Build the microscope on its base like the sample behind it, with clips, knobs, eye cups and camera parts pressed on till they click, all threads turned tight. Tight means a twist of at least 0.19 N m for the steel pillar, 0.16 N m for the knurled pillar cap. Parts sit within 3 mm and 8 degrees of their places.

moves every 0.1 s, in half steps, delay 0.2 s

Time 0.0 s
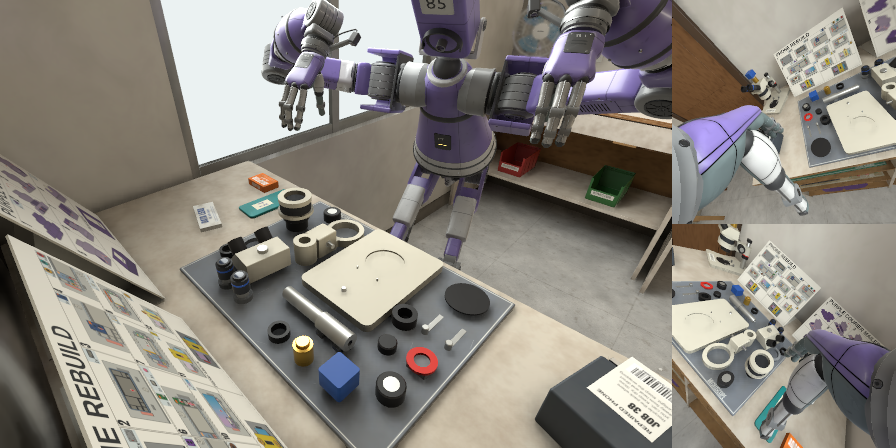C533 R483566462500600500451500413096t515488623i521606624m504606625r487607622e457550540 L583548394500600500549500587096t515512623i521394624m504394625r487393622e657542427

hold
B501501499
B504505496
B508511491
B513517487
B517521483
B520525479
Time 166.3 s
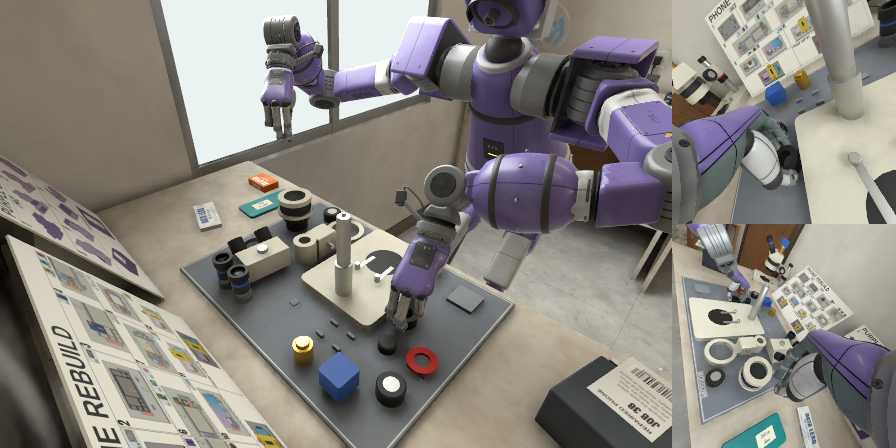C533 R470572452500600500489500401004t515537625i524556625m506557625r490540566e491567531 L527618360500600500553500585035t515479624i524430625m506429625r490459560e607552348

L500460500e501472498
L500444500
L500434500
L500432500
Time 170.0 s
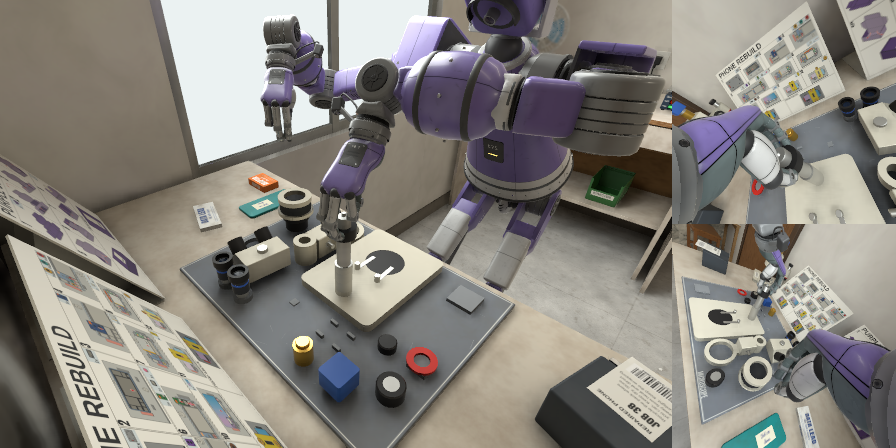C533 R470572452500600500489500401004t515537625i524556625m506557625r490540566e491567531 L501586374502600501553498585034t515479624i524430625m506429625r490457556e580535359

L500532500
L500526500
L500520500
L500510500
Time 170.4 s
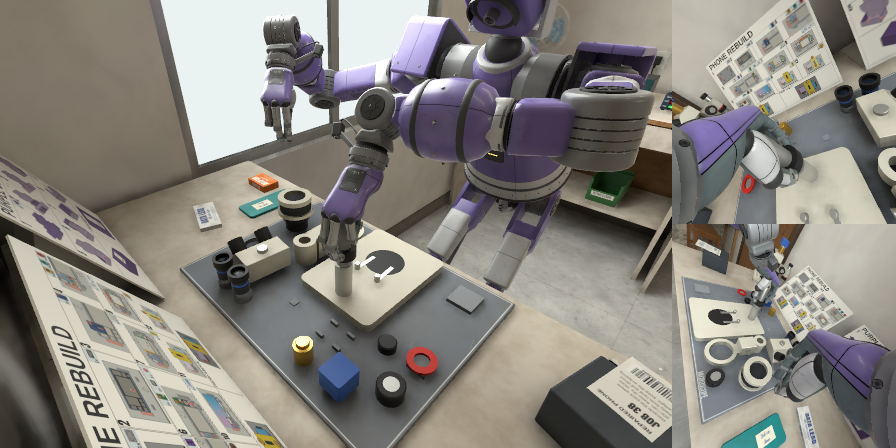C533 R470572452500600500489500401004t515537625i524556625m506557625r490540566e491567531 L500594374502600501553498585034t516479624i524430625m505429625r490457556e579539359

L500504500
hold
hold
Lt500487497i499506499m500506498
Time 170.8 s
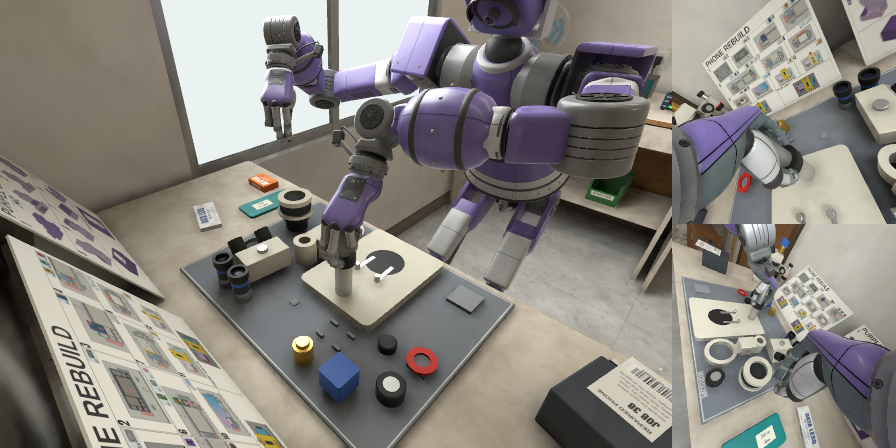C533 R470572452500600500489500401004t515537625i524556625m506557625r490540566e491567531 L500596374502600501553498585034t516479624i524430625m505429625r490457556e579539359

Lt500496500i500502500m500502500
Lt500501500i500499500m500499500
Lt500501500i500499500m500499500
Lt500501500i500498500m500498500
Lt500502500i500498500m500498500
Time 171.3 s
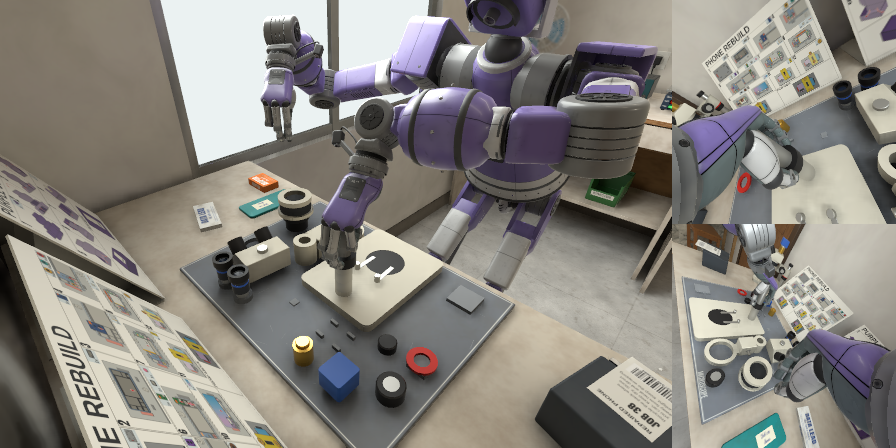C533 R470572452500600500489500401004t515537625i524556625m506557625r490540566e491567531 L500596374502600501553498585038t516481625i524428625m505428625r490457556e579539359

Lt500505500i500494500m500495500r500501501
Lt500507500i500492500m500492500r500501505
Li500493500m501494500r500501505
Lr500501505
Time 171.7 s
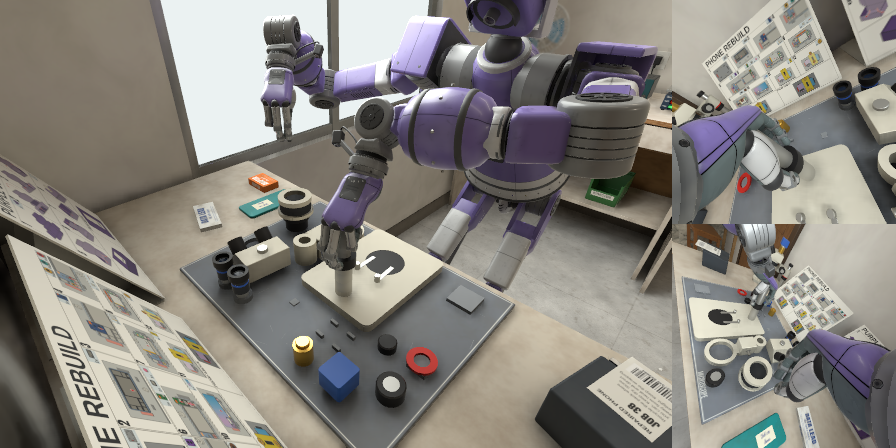C533 R470572452500600500489500401004t515537625i524556625m506557625r490540566e491567531 L500596374502600501553498585048t515485625i524423625m505422625r490458558e579539359

Lr500501505
Lm500499500r500501504
Lr500501503
hold
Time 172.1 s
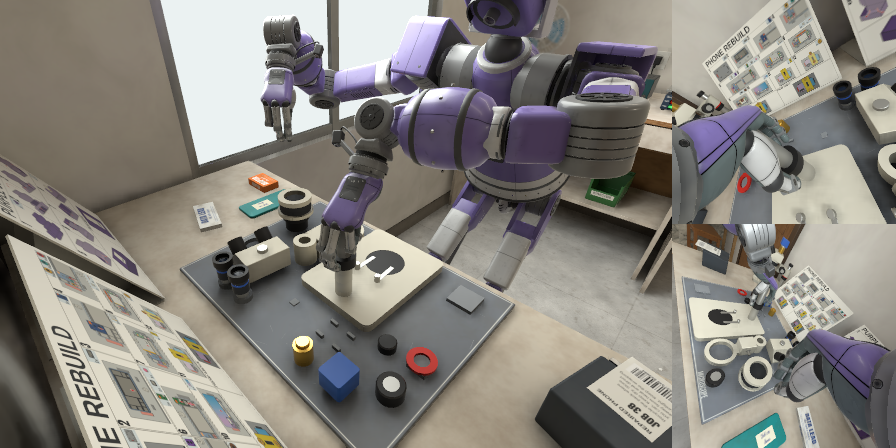C533 R470572452500600500489500401004t515537625i524556625m506557625r490540566e491567531 L500596374502600501553498585054t515488625i524419625m506419625r490459564e579539359

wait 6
L500498500
L500482500
L500462500
L500438500
L500420500t500502500i499497500m500497500
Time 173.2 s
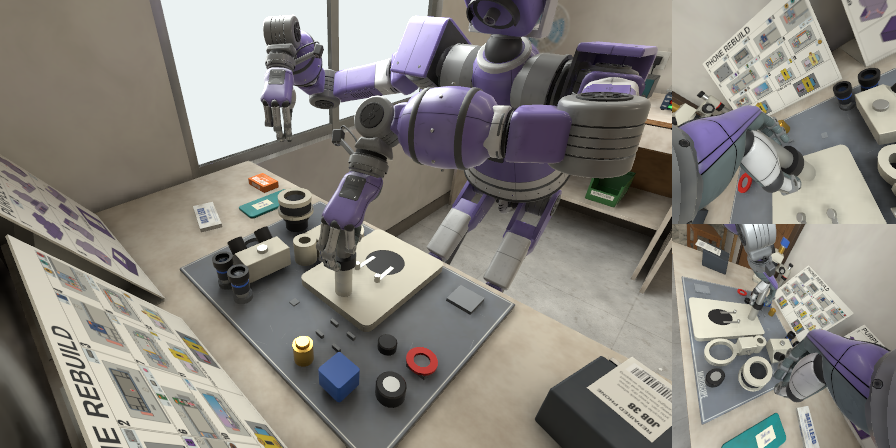C533 R470572452500600500489500401004t515537625i524556625m506557625r490540566e491567531 L500594374502600501553498585055t515488625i524419625m506418625r490460566e580538359

L504416495500498500500t500503500i499496500m500496500e507456503
L511428487500496500500m500497500e510458502
L528482466500490500500i500498500e527490485
L545536445500482500500e541520471
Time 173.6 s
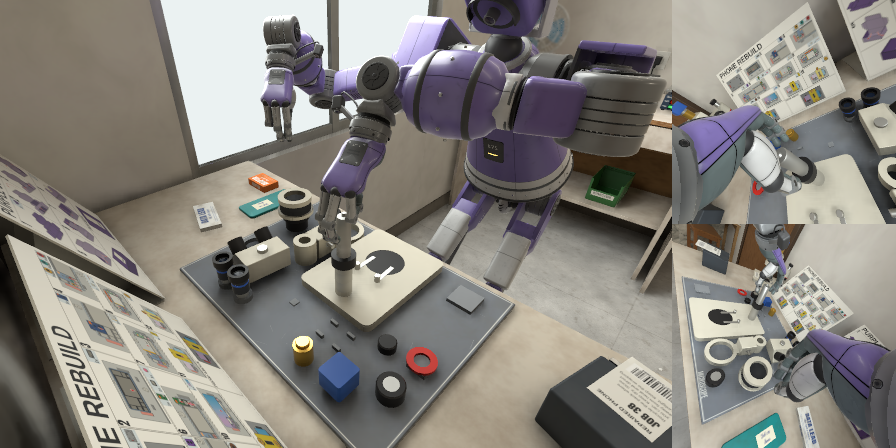C533 R470571452500600500489500401004t515537625i524556625m506557625r490540566e491566531 L501577373502600501552499586060t515490625i523416625m506415625r490460566e581529359

L552560433500480500500e549528468
L552562433500480500500e550532470
L554562433500480500500e554532472
L554560435499480502500e550532477
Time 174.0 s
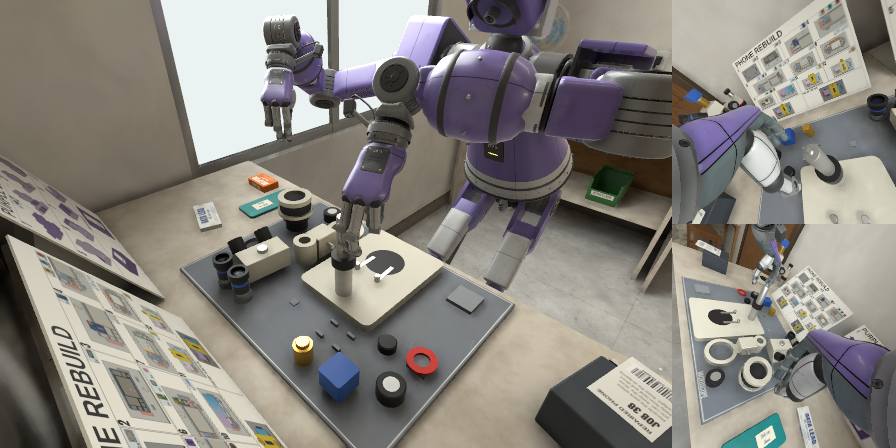C533 R470572451500600500489500401004t515537625i524556625m506557625r490540566e491567531 L511584361502600501541499591061t515491625i523415625m506415625r490460566e591534353

L552560434497480501500e546528482
L554562435498480499500
L546556443500480500500
L541554450500482500500
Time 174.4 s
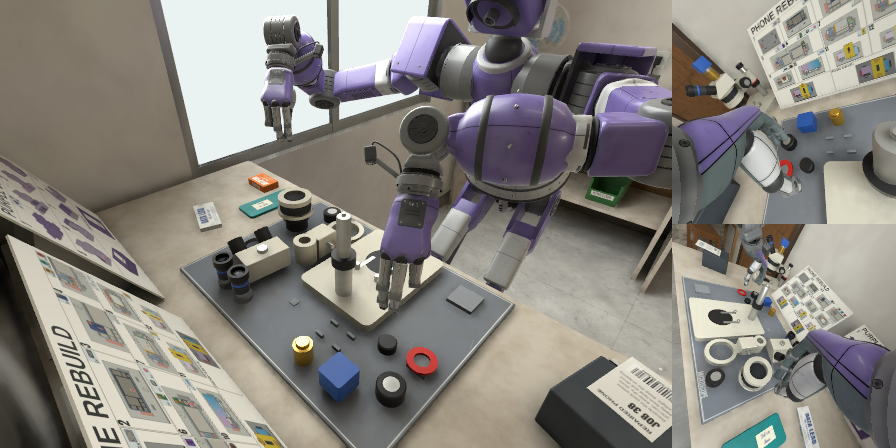C533 R470572452500600500489500401004t515537625i524556625m506557625r490540566e491567531 L522597347501600500526500596061t515491625i523415625m506415625r490460566e602541348

L526542467499490502500
L514532482
L507518494
hold
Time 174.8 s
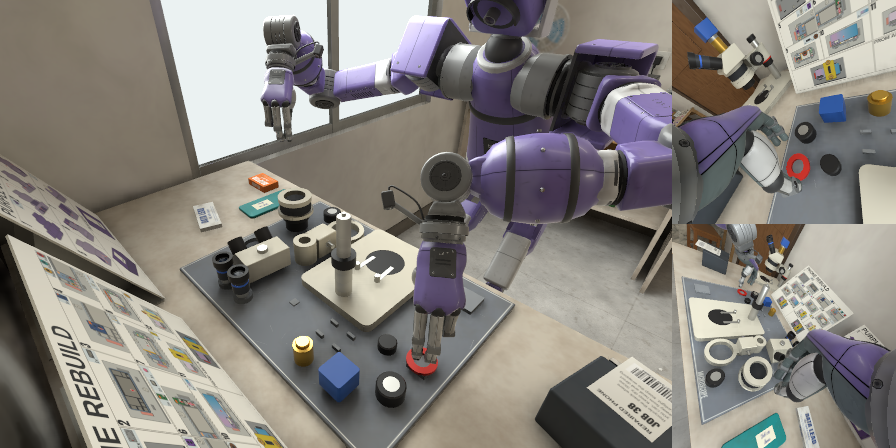C533 R470572452500600500489500401004t515537625i524556625m506557625r490540566e491567531 L530608338500600501516499599061t515491625i523415625m506415625r490460566e607546347

hold
hold
L498512499498498499500
L498526499e493506502
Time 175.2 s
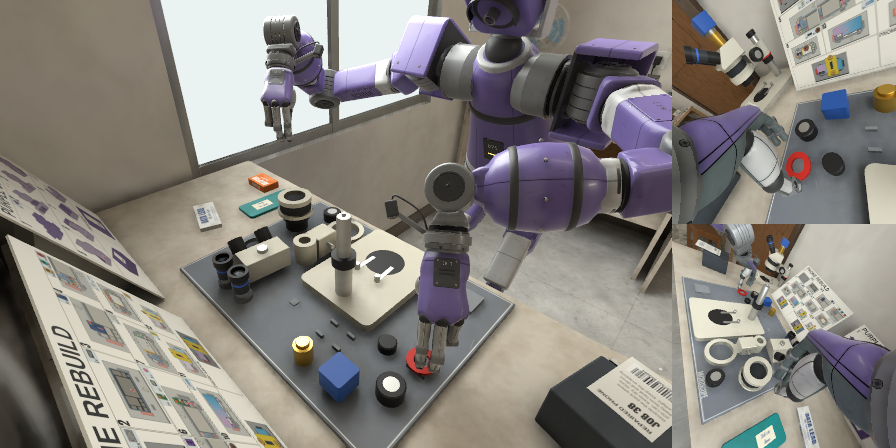C533 R470572452500600500489500401004t515537625i524556625m506557625r490540566e491567531 L530609337500600500516500599061t515491625i523415625m506415625r490460566e608547347

L500534500500498500500e493510502
L500534500e490514503
L502534501
L500526500500500500500
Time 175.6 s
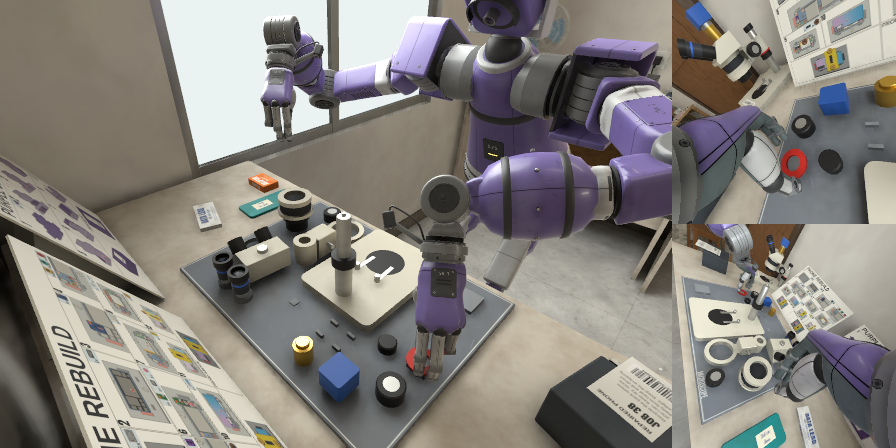C533 R470572452500600500489500401004t515537625i524556625m506557625r490540566e491567531 L530616337500600500515500599061t515491625i523415625m506415625r490460566e606549347

L500514500
hold
hold
Lt500497500i500503500m500503500
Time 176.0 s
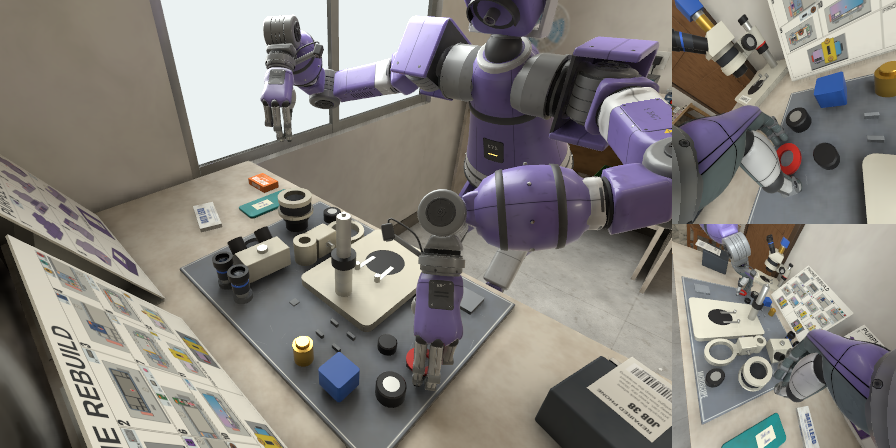C533 R470572452500600500489500401004t515537625i524556625m506557625r490540566e491567531 L530619337500600500515500599061t515491625i523415625m506415625r490460566e606551348

L500500500t500495500i500505500m500505500
Lm500505500
Lt499496500i500505500m500505500
Lt499496500i500505500m500505500
Lt500496500i500505500m500505500
Lt500496500i500505500m500505500
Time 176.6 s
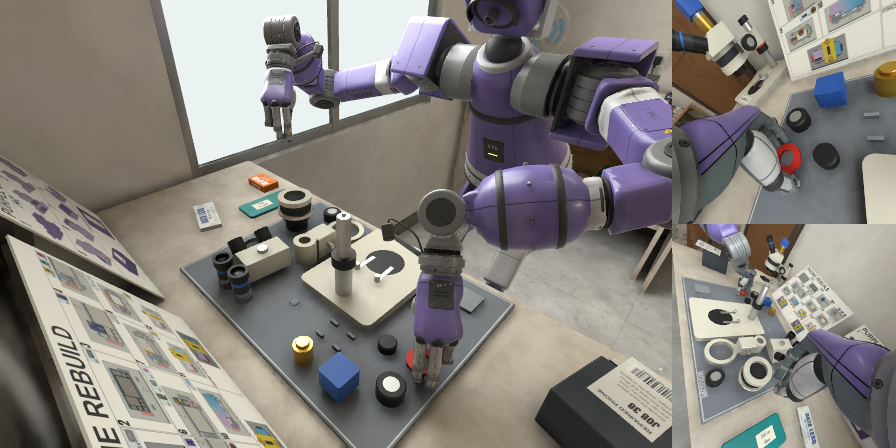C533 R470572452500600500489500401004t515537625i524556625m506557625r490540566e491567531 L530619337500600500515500599050t515486625i523421625m506421625r490460566e606551348

Lt500496500i500505500m500500499
Lt500496500i500505500m500499500
Lt500497500i500501500m500502500
Lt501493498i500503499m500505499r500500498
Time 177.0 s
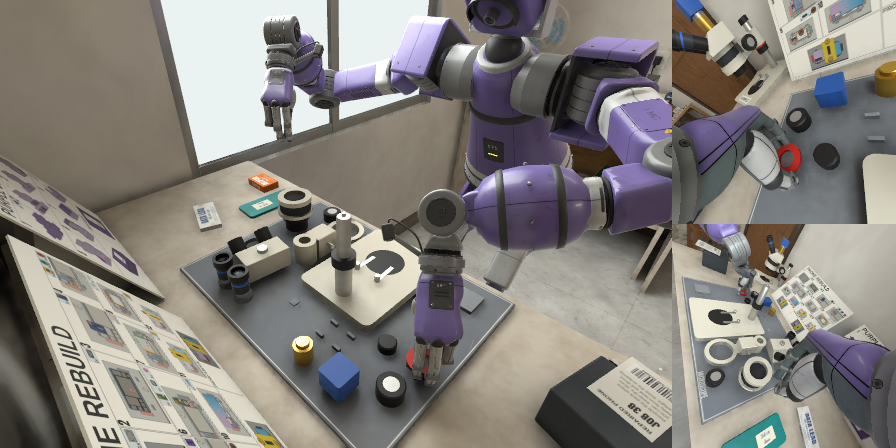C533 R470572452500600500489500401004t515537625i524556625m506557625r490540566e491567531 L530619337500600500515500599043t515483625i524426626m506424625r490460566e606551348

Lt501489498i499505499m500507499r500500497
Lt501489498i499506499
Li499508499m500507499r500500497
Lr500500497
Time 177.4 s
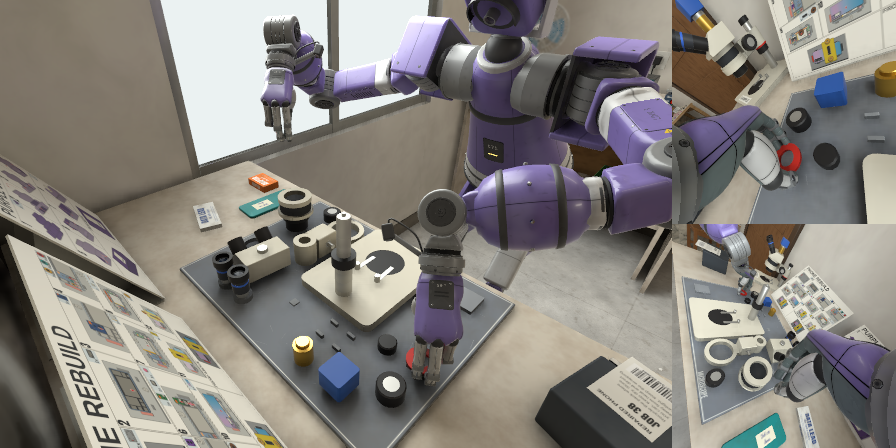C533 R470572452500600500489500401004t515537625i524556625m506557625r490540566e491567531 L530619337500600500515500599040t515481624i524426625m506425625r490460563e606551348

Lt501489498
Lr500499497
L499498502
L499484502
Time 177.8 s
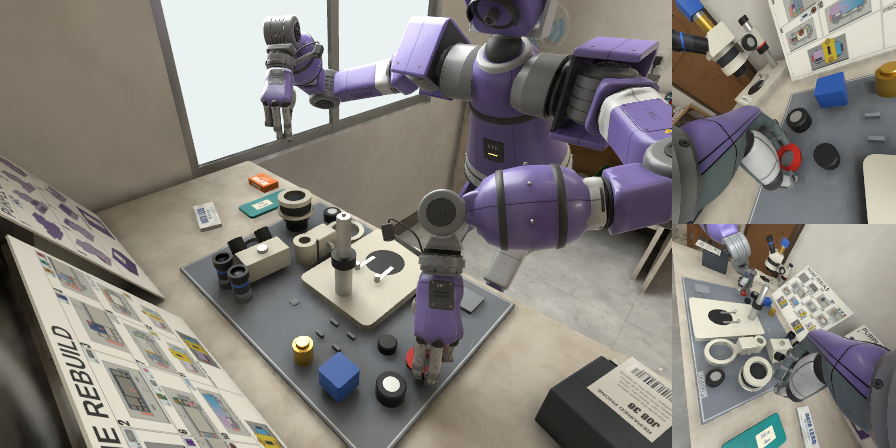C533 R470572452500600500489500401004t515537625i524556625m506557625r490540566e491567531 L530619337500600500515500599040t515481624i524426626m506426626r490460560e606551348

L499466502r500499498
L497448501
L496438505
L488430515500504500500t501492499i499505499m500504499r500499499e496462500
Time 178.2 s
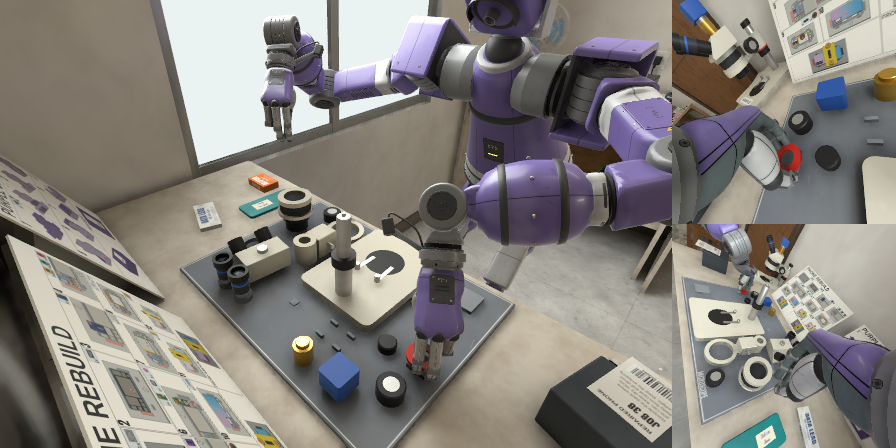C533 R470572452500600500489500401004t515537625i524556625m506557625r490540566e491567531 L530614337500600500515500599039t515481624i524427626m506426626r490458557e607548347

L479428526500510500500
L470426538501514498500
L465422546501518498500t500492499
L457420554500520500500e467456513
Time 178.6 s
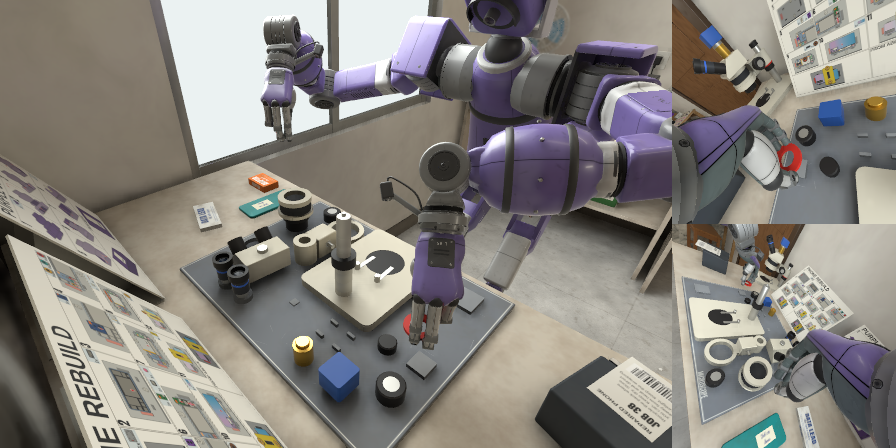C533 R470572452500600500489500401004t515537625i524556625m506557625r490540566e491567531 L527599341500600500520500598040t515481624i523427626m506426626r490457556e604540348

L456424556500520500500
L452426561500520500500
L449434564500520500500
L444444570500520500500
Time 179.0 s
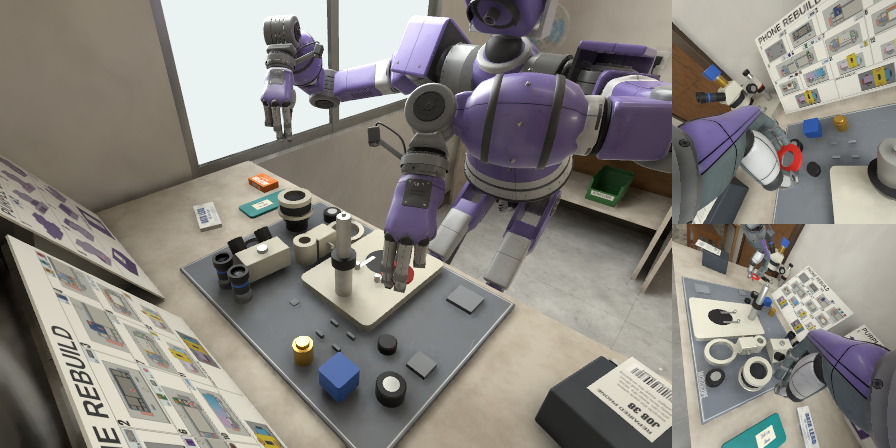C533 R470572452500600500489500401004t515537625i524556625m506557625r490540566e491567531 L518582353500600500534500594040t515482624i523427626m506426626r490457556e596532351

L444458570500518500500e444472534
L448472566500516500500e451476532
L457490554500514500500
L474510533
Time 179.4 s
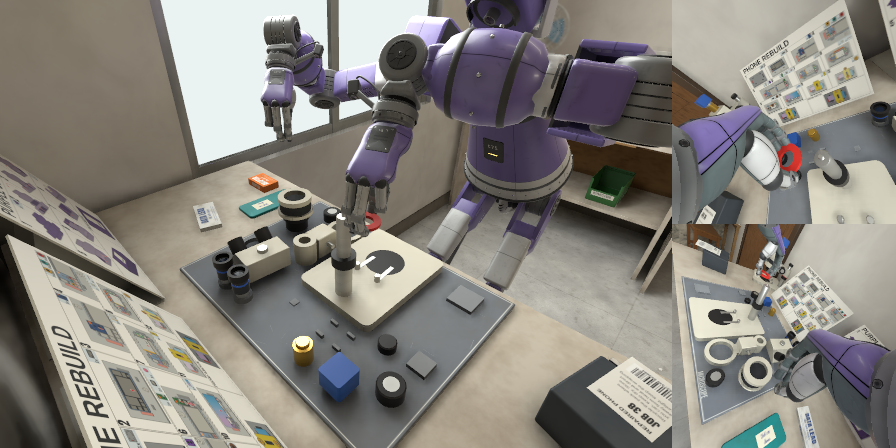C533 R470572452500600501489501401004t515537625i524556625m506557625r490540566e491567531 L506571368500600499547500588040t515482624i523427625m506426626r490457556e585526358

L488524515502504501500
L496518505
L500508500499500502500
hold
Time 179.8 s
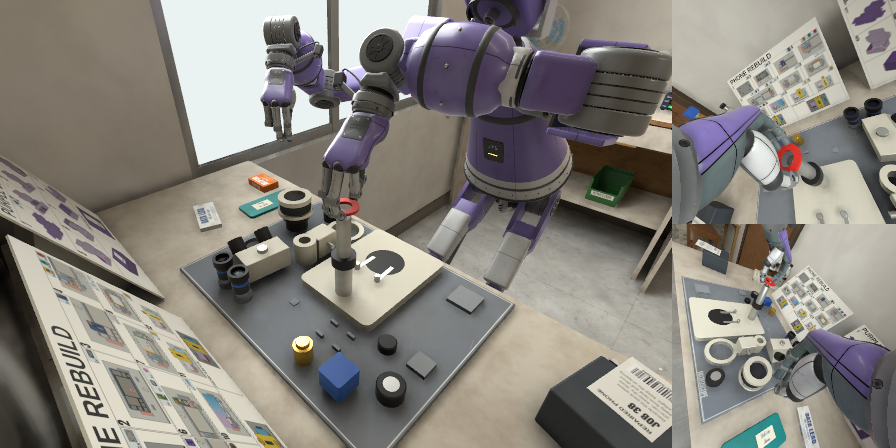C533 R470572452500600500489500401004t515537625i524556625m506557625r490540566e491567531 L501573374501600500552500586040t515482624i523427625m506426626r490457556e581528360

L500500500
L500500500
L501504498
L501510496
L501512498
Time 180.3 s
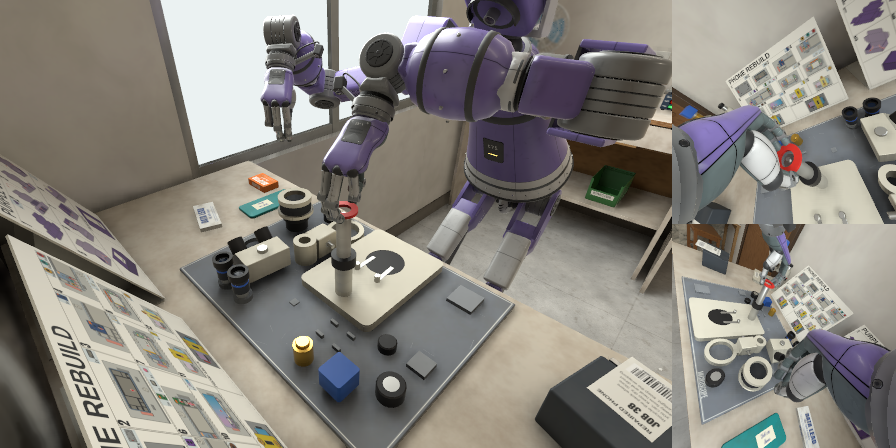C533 R470572452500600500489500401004t515537625i524556625m506557625r490540566e491567531 L501574374500600499551501586040t515482624i523427625m506426626r490457556e581528360

L500512500
L500510500
L500510500
L500508500
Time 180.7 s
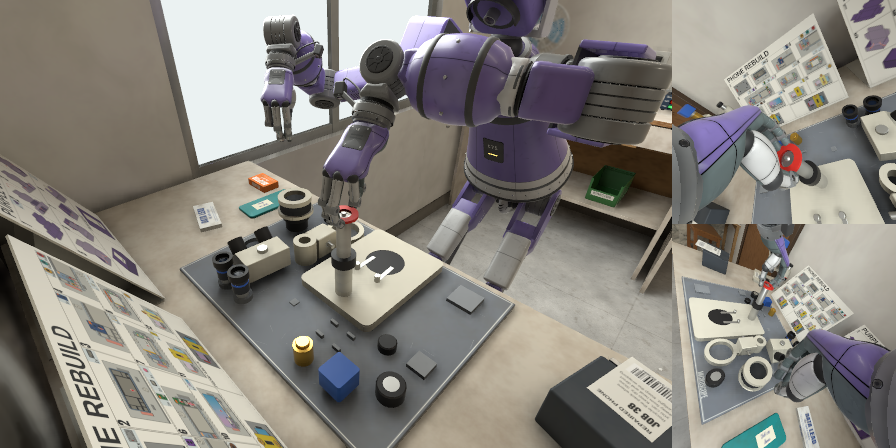C533 R470572452500600500489500401004t515537625i524556625m506557625r490540566e491567531 L501576374500600499551501586040t515482624i523427625m506426626r490457556e581529359

hold
L500500500
hold
L500502500
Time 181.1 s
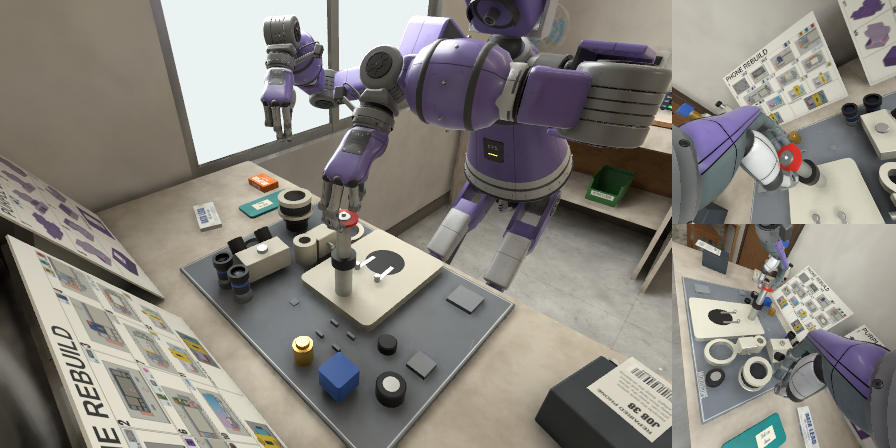C533 R470572452500600500489500401004t515537625i524556625m506557625r490540566e491567531 L501577374500600499551501586040t515482624i523427625m506426626r490457556e581530359

L500516500
L500534500
L500548500
L500556500e499520497
L500550500e496518500
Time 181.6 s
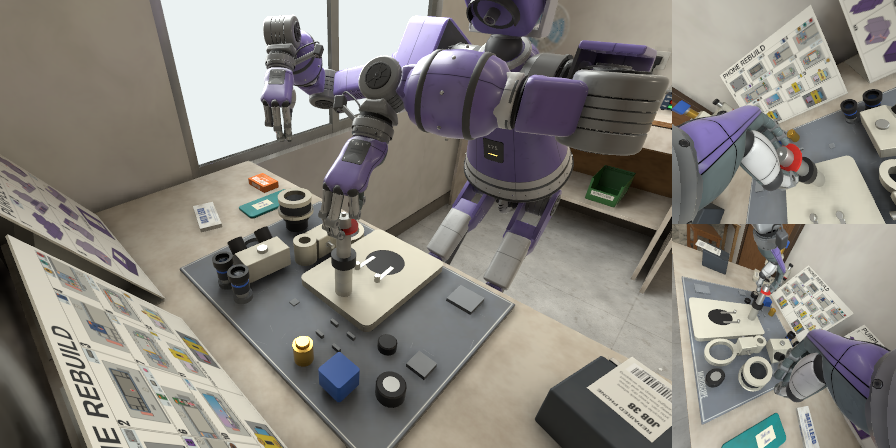C533 R470572452500600500489500401004t515537625i524556625m506557625r490540566e491567531 L501584374500600499551501586040t515482624i523427625m506426626r490457556e581534359

L500536500
L500530500
L500524500
L500514500
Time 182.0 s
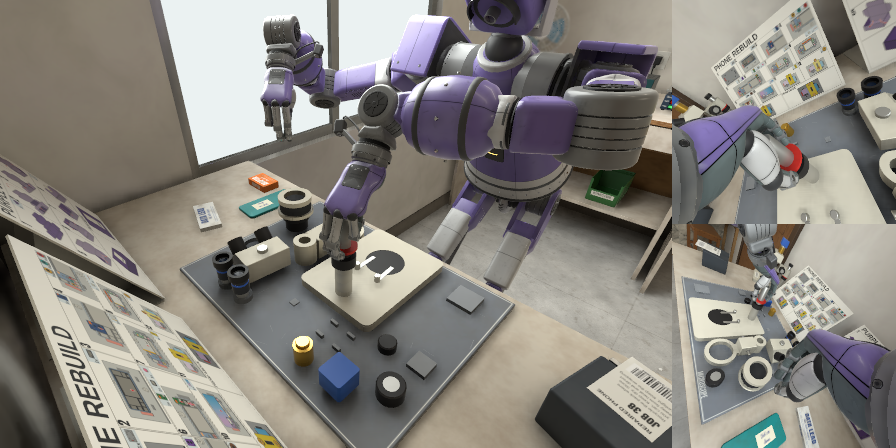C533 R470572452500600500489500401004t515537625i524556625m506557625r490540566e491566531 L501593374500600499551501586040t515482624i523427625m506426626r490457556e580537359

hold
hold
R506506490500494500500t500497500i500503500m500502500 Lt500494499i500503499m500503498
R511516477500486500500t500492500i500509500m500508500 Lt500498500i500501500m500501500
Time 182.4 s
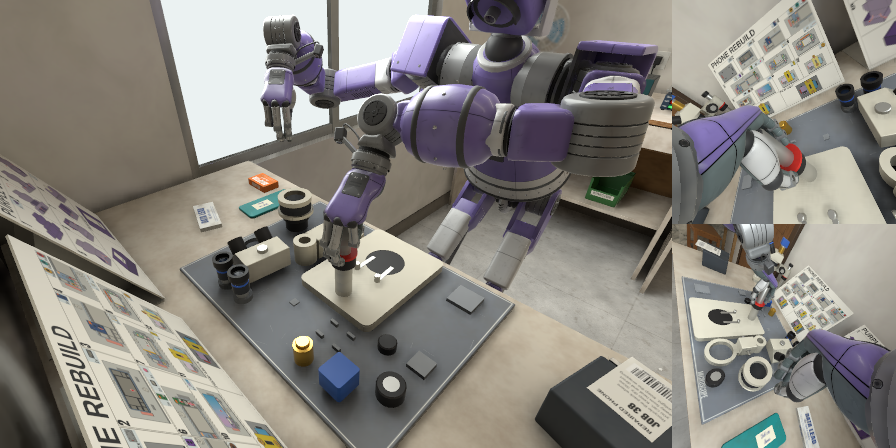C533 R470572452500600500489500401004t515537625i524556625m506557625r490540566e491566531 L501595374500600499551501586040t515482624i523427625m506426626r490457556e580539359

R520526461500476500500t500487500i500514501m500513500 Lt500501500i500499500m500499500
R526534450500468500500t500484500i500517501m500517500 Lt500501500i500499500
R528538445500464500500t500482500i500517500m500517500 Lt500502500i500498500m500498500
R530540441500462500500t500486500i500513500m500513500 Lt500502500i500497500m500497500
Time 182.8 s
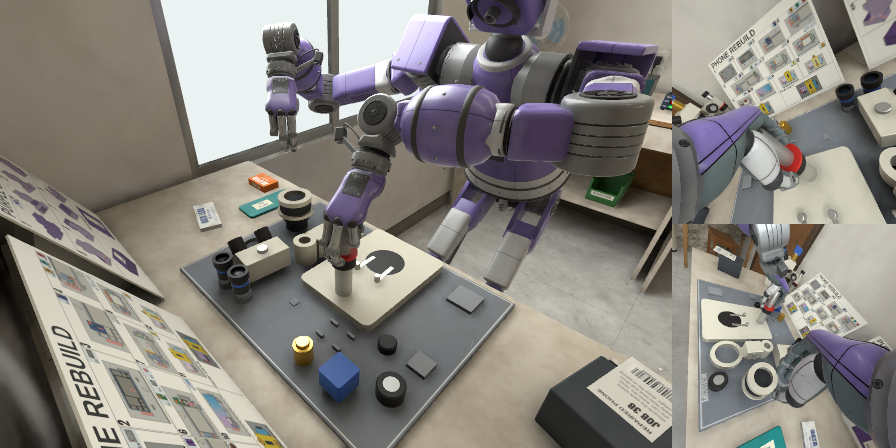C533 R474577444500600501506501400030t515525625i524570626m506570625r490540566e489570524 L501595374500600499551501586043t515483624i524425625m506425625r490457556e580539359

R530538441500462500500 Lt500505500i500494500m500494500r500501501
R529538443498464499500i500503500 Lt500506500i500492500m500492500r500501505
R529540443498464499500 Lr500502506
R530540441500462500500 L500496500r500502506
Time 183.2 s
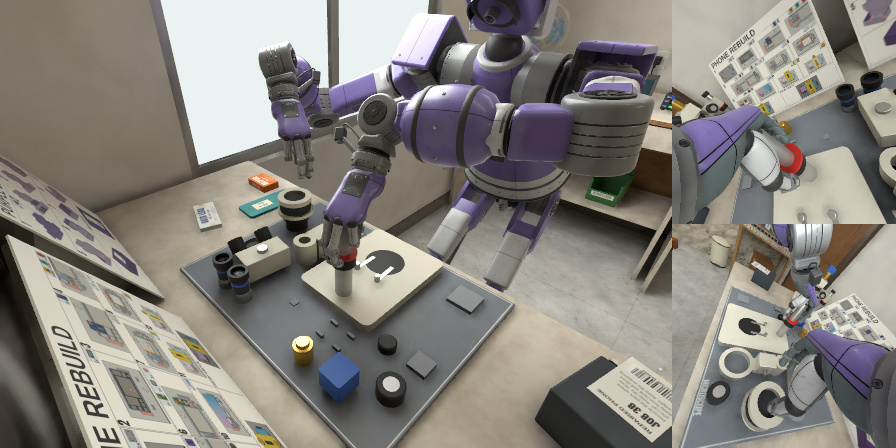C533 R481585431500600501534501406056t515511625i524583626m506582625r490540566e487577511 L501595374500600499551501586053t515488624i524419625m506419626r490458558e580539359

R529538443500462500500 L500482500r500501505
R528536446499462502500 L500464500
R524532456499468502500 L500440500
R521530463500472500500e500506472 L500422500r500500501e505456504
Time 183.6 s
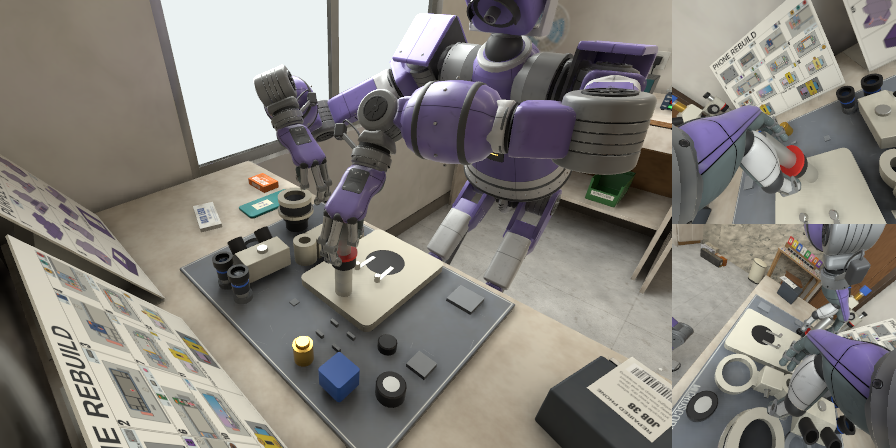C533 R487594419499600501559501420057t515511625i524583626m506582625r490540566e487581497 L501591374500600499552501586059t515490624i524416625m506416625r490460565e580537359

R514530475500484500500e507516472 L505418498500502500500e512452503
R508528484 L517426496500508500500
R506518491 L542454486500518500500
L567482477500528500500
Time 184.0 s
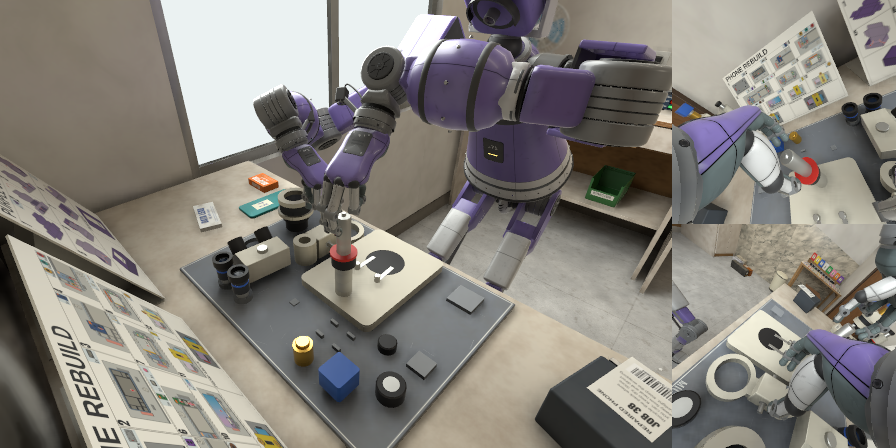C533 R490601413499600501570501428057t515511625i524583626m506582625r490540566e489584490 L503574373500600499554501584059t515490624i524416625m506416625r490460566e583528358

L579498473501534498500
L583502470501536498500e611512460
L582502472500536500500e613512470
L581500474500534500500e609514481
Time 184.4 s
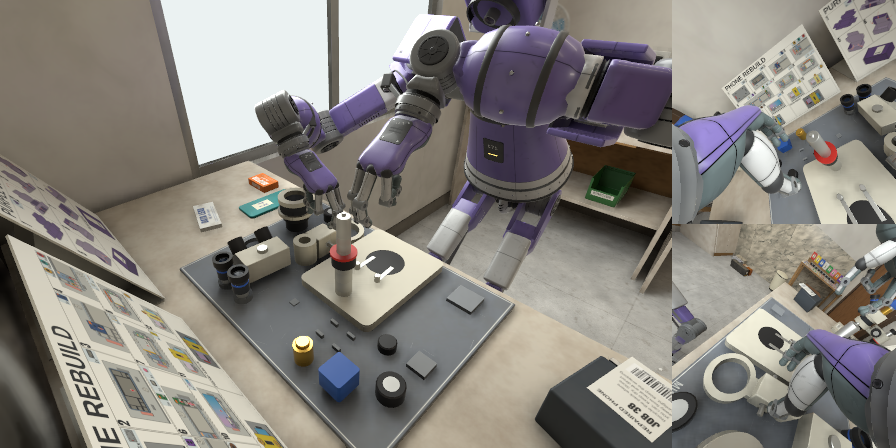C533 R490601412499600500569501428057t515511625i524583626m506582625r490540566e489585490 L519572368500600499572501569059t515490624i524416625m506416625r490460566e604529350

L582500472501534498500e615518487
L580498471503536499500
L579500473503534499500
L579500473501534498500
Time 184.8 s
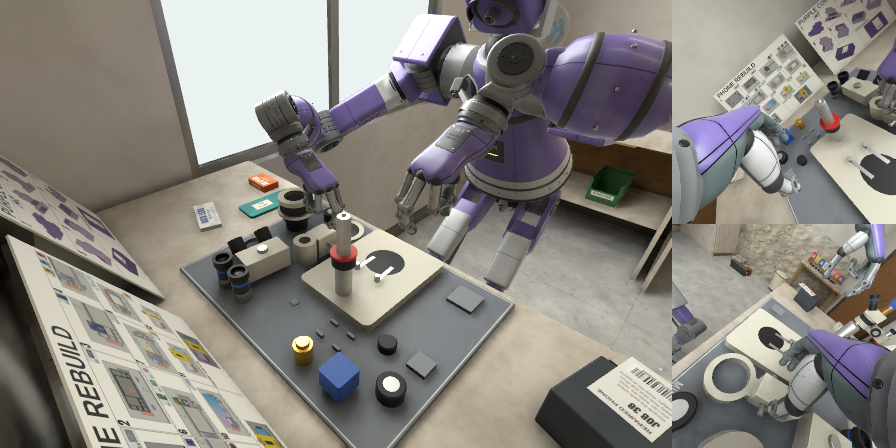C533 R490601412499600500569501428057t515511625i524583626m506582625r490540566e489585490 L536571362499600499588501548059t515490624i524416625m506416625r490460566e629533347

L580500471501536498500
L580500471500534500500
L575500474500532500500
L565498478499528497500
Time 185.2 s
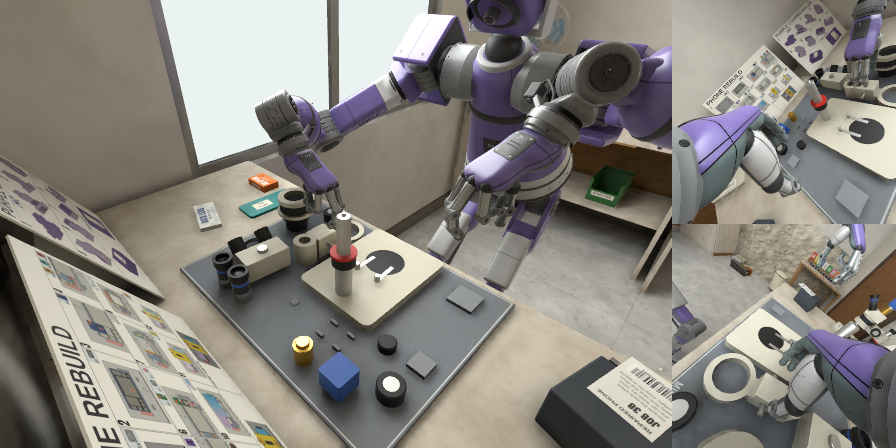C533 R490601412499600500569501428057t515511625i524583626m506582625r490540566e489585491 L554571356499600500597501524059t515490624i524416625m506416625r490460566e651538351

L547500484501522498500
R498500499 L528502489500514500500
L514502493
hold
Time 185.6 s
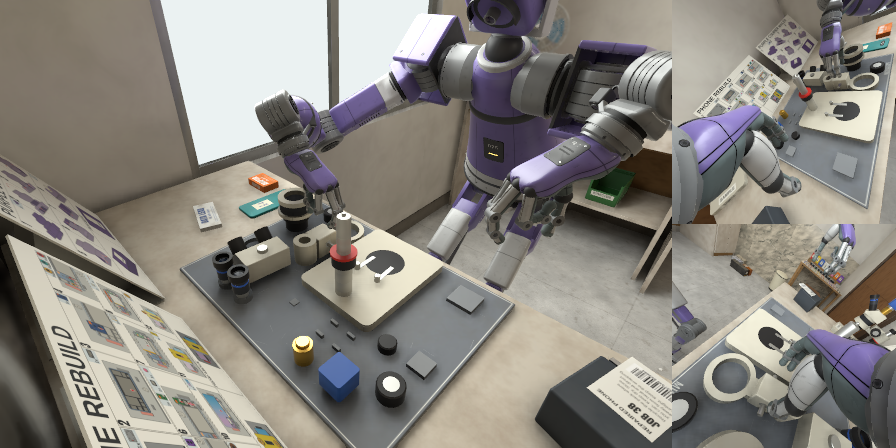C533 R490601412499600500569501428057t515511625i524583626m506582625r490540566e489584490 L564571353499600500600501508059t515490624i524416625m506416625r490460566e661540356

hold
hold
R500512500
R500526500
R500536500
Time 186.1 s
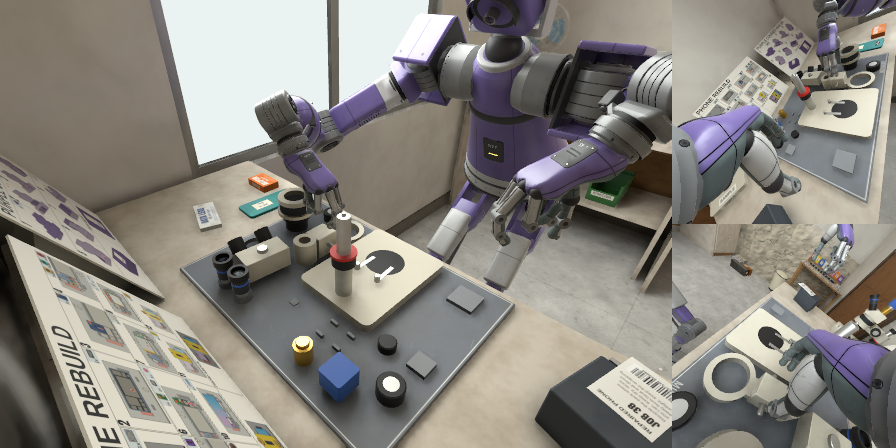C533 R490602412499600500569501428057t515511625i524583626m506582625r490540566e489585491 L565572352499600499600501507059t515490624i524416625m506416625r490460566e662540356

R500538500
R500534500
R500528500
R500516500
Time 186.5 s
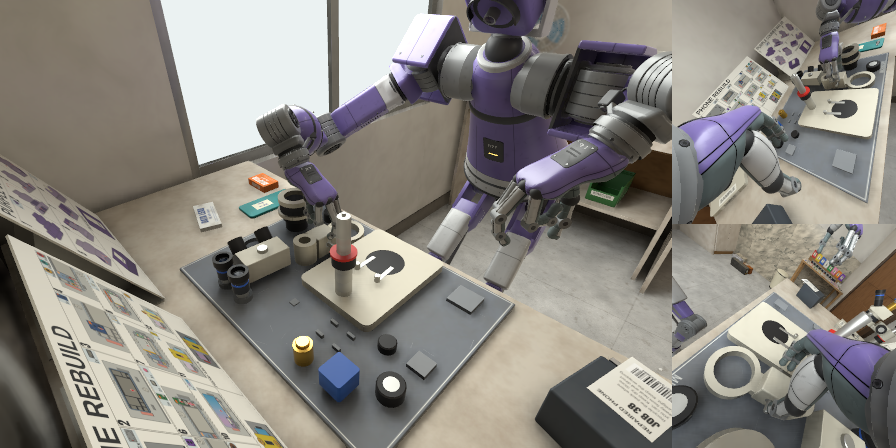C533 R490610412499600500569501428057t515511625i524583626m506582625r490540566e491588492 L565572352499600499600501507059t515490624i524416625m506416625r490460566e662540356

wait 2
Rt500503500i500498500m500497500
Rt500506500i500495500m500495500
Rm500495500
Rt500504500i500495500m500495500
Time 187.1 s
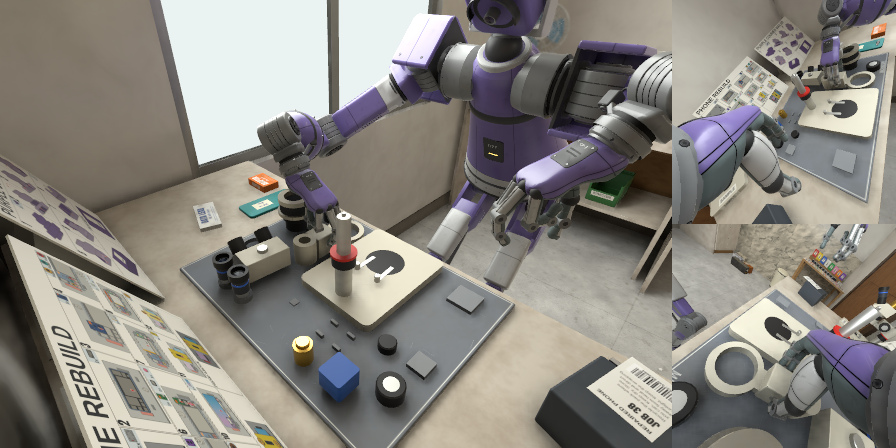C533 R490612412499600500569501428054t515512625i524582626m506581625r490540566e492588492 L565572352499600499600501507059t515490624i524416625m506416625r490460566e662540356

Rt500504500i500495500m500495500
Rt500504500i500494500m500495500
Rt500504500i500497500m500500499
Rt501506499i500496499m500497499
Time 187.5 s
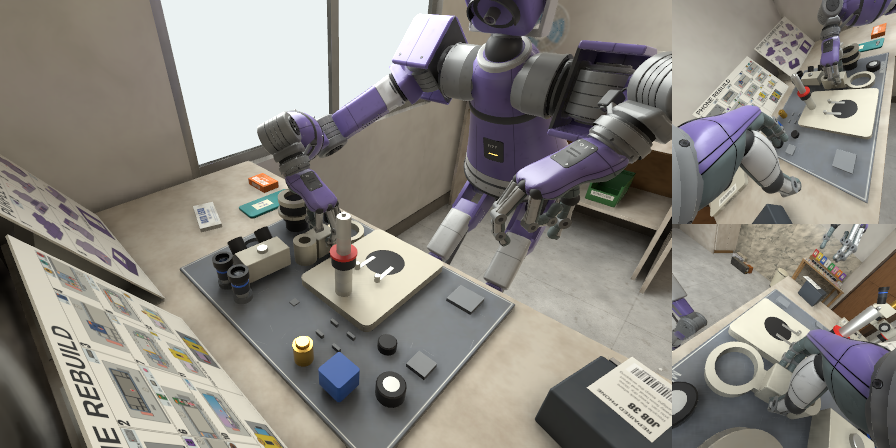C533 R490612412499600500569501428042t515518625i524576626m506576626r490540566e492588492 L565572352499600499600501507059t515490624i524416625m506416625r490460566e662540356

Rt502519496i499490498m500491497r500500498
Rt503531490i498484496m499484495r500500497
Rt503535488i498482495m499483494r500500497
Rt503535488i498480495m499482494r500500497
Rr500500497
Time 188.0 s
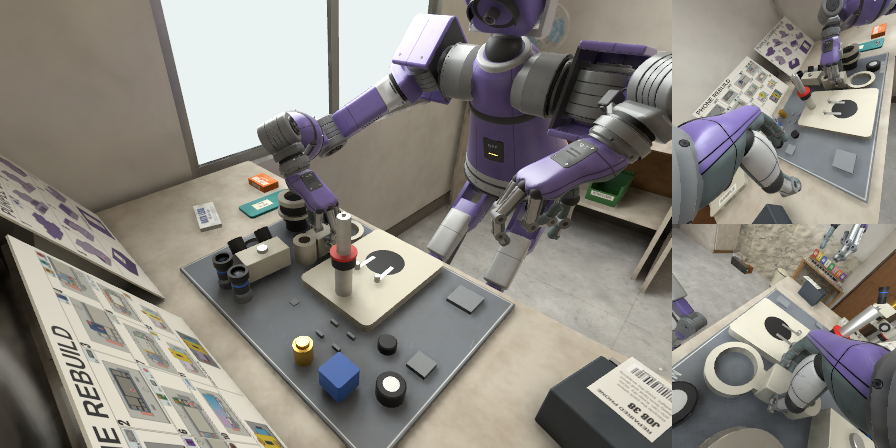C533 R490612412499600500569501428038t515521624i524574625m506574625r490540563e492588493 L565572352499600499600501507059t515490624i524416625m506416625r490460566e662540356

Rr500500497
Ri498481495r500501497
R500496500
R500482500r500501497
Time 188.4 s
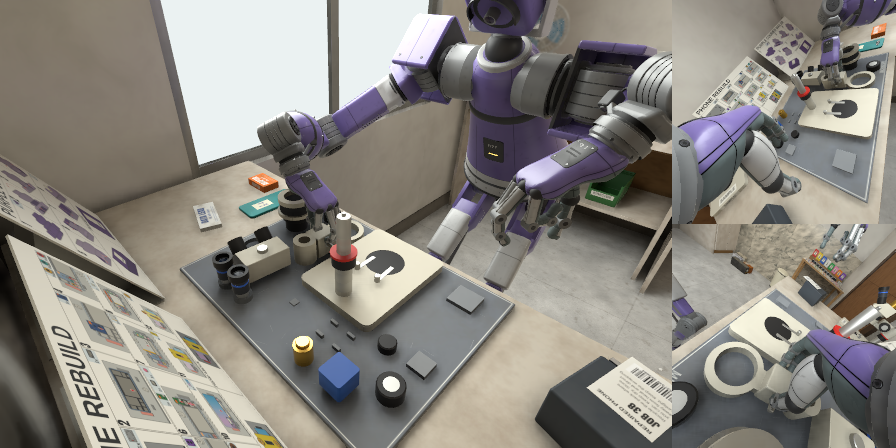C533 R490612412499600500569501428038t515521624i524574625m506574625r490541559e492588493 L565572352499600499600501507059t515490624i524416625m506416625r490460566e662540356

R500464500
R500442500
R500428500r500501499
R500424500
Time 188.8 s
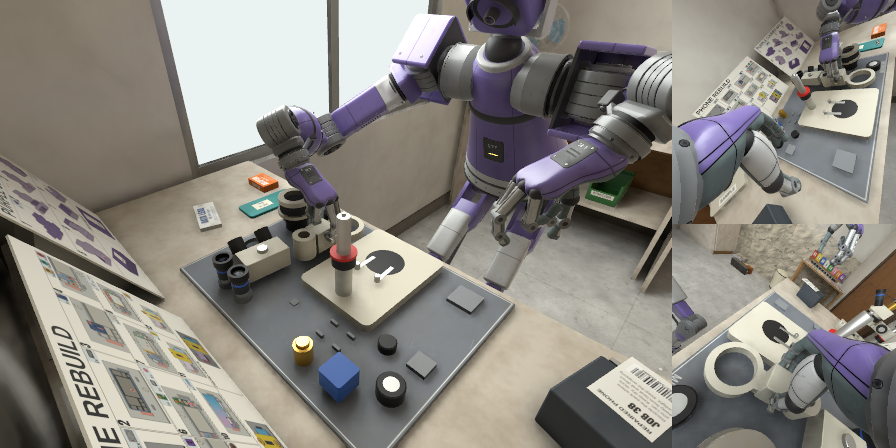C533 R490605412499600500569501428038t515521624i524574625m506574625r490542557e490586491 L565572352499600499600501507059t515490624i524416625m506416625r490460566e662540356

R501428498
R505426493
R509426488e481460477
R514424480e479448472
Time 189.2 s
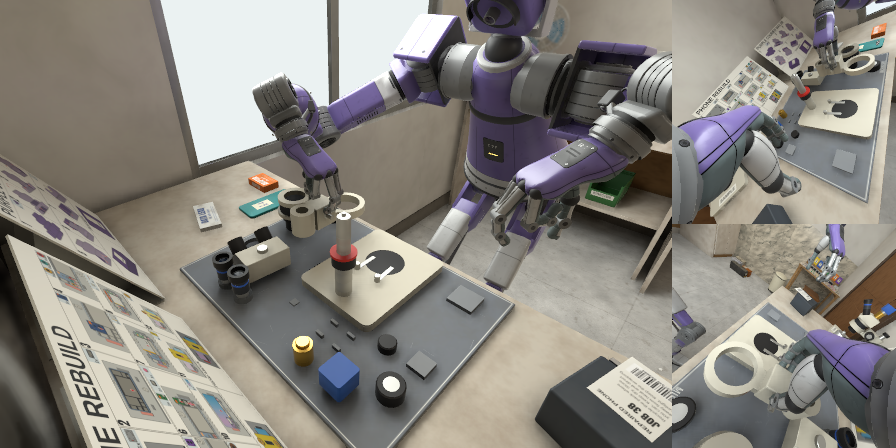C533 R490590412499600500569501428038t515521624i524574625m506574625r490543556e487579487 L565572352499600499600501507059t515490624i524416625m506416625r490460566e662540356

R521420469e481440467
R531416454e487434452
R538420442501498498500e496440434 L502500501
R544432433
